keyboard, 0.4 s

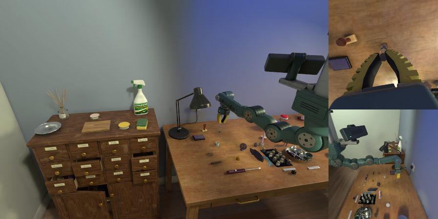R 456 680 1188, -3 100 9, 96 0 28, 12. Base. Camera 778, 0 43 90, 100 0 0

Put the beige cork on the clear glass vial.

> f10 x2
